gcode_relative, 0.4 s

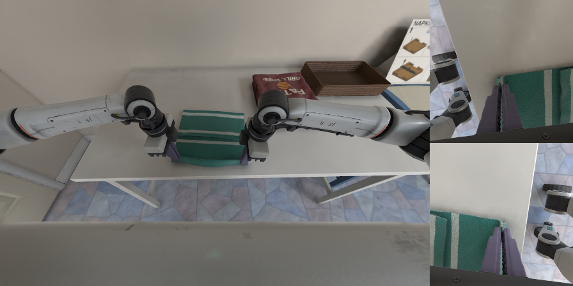R 389 -108 833, 1 7 -100, -100 5 -1, 5. L 402 150 833, 1 -8 -100, 100 -5 1, 5. Base. Head 0 56. Camera 141 0 1311, 56 0 -83, 0 -100 0

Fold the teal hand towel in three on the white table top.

T1 G91 G1 X17.0 Y-0.6 Z23.4 A0.1 B-1.2 C0.0 S0.0
T2 G91 G1 X17.6 Y-1.1 Z24.3 A0.0 B-1.5 C0.0 S0.0
